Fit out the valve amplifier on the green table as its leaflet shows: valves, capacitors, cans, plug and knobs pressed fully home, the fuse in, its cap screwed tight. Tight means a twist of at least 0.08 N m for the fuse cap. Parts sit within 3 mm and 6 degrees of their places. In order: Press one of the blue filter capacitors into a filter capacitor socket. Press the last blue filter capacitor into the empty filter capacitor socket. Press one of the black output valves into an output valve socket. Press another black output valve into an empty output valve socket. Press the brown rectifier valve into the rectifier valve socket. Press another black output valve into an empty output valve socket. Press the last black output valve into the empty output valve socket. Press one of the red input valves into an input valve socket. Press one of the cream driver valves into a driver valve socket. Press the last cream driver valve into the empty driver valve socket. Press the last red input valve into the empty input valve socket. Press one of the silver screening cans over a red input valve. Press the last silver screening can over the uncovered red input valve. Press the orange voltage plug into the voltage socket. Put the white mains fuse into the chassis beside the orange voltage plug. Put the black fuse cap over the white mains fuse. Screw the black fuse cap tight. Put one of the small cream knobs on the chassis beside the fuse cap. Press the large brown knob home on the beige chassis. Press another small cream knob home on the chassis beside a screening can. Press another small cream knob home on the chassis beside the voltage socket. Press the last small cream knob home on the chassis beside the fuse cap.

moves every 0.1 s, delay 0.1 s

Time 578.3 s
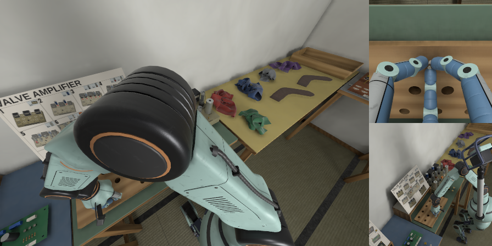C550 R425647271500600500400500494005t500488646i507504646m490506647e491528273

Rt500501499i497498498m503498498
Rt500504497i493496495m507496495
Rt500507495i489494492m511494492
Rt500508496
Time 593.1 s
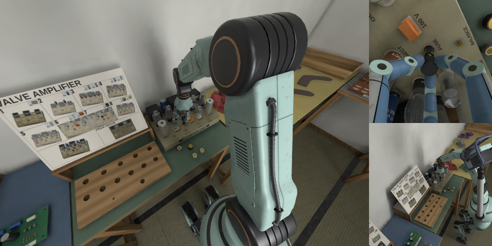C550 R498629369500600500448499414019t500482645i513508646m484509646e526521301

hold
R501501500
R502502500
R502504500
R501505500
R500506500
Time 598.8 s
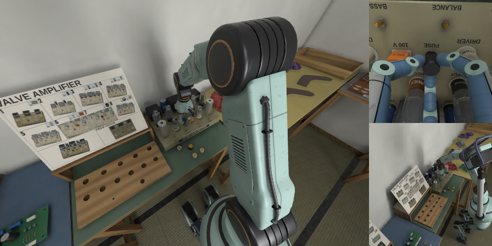C550 R498634370500600500400500491020t500483646i517508647m484508647e525523304

R500500501500499500500t500502499i497499499m502499499
R500500501500496500500t500499500i501501500m499500500
R500500500500481500500t500497500i502502500m497502500
R500500500500464500500t500495500i504502500m496502500
R500500500500456501500
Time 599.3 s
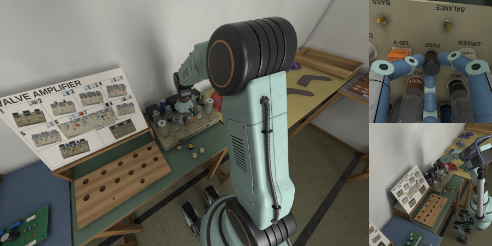C550 R498634370500600500402500479023t500481647i518509647m483509647e525523304

R500500500500455501500
R500500500500455500500i500501500m499501500
R500500500500458500500
R500500500500474500500
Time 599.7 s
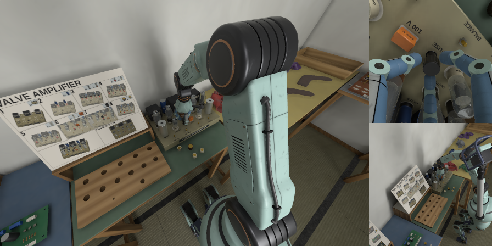C550 R498634370500600500437500423030t500477647i521511647m480511647e525523303

hold
hold
hold
Rt500505500i494497499m505498500
hold
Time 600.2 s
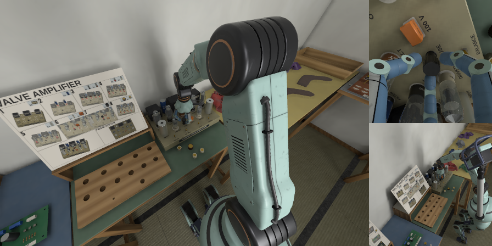C550 R498634370500600500456500410030t500477647i521511647m480511647e525523303

R500500500500501500500t500505500m505497500
R500500500500504500500t500505500i499500500m503498500
R500500500500519500500t500503500m501500499
R500500500500536500500t500503498i494497497m506497497
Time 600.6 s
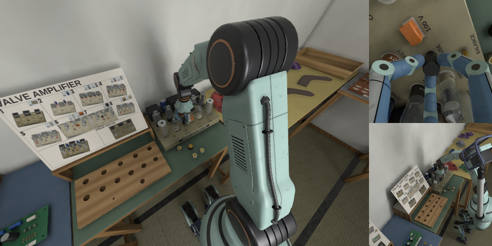C550 R498634370500600500454500411022t500482647i517509647m483510648e525522303

R500501500500544500500t500506497i489495495m510494495
R500501500500545500500t500508495i486493493m513492493
R500500500500544500500i487494494m512493494
R500500500500542499500
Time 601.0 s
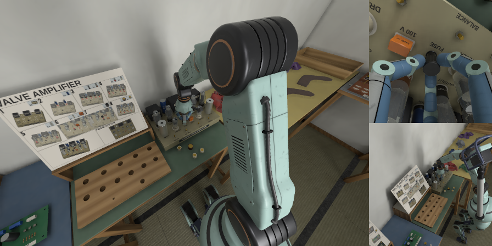C550 R498634370500600500412500453020t500483646i517509646m484509647e525523303

R500499500500527499500
Rt500508497
hold
hold
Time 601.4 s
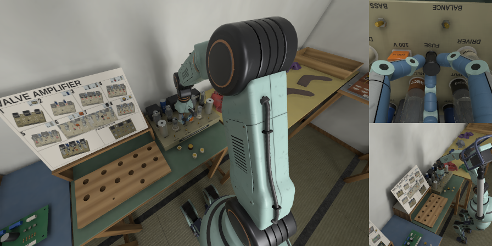C550 R498634370500600500400500491020t500483646i517508646m485509646e525523303

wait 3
R499499501
hold
Ri487496494m510494495
hold
Rt500506497i490497496m508496496
Rt500502499i497499499m503499499
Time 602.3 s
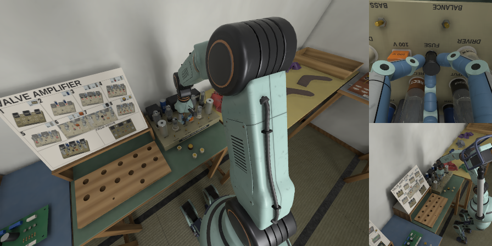C550 R498634370500600500400500490020t500483646i517508646m485508646e525523304

R500499500500497501500t500499500i501500500m499501500
R500499500500481501500t500497500i503501500m497502500
R500499500500464500500t500496500i504502500m496502500
R500500500500457500500
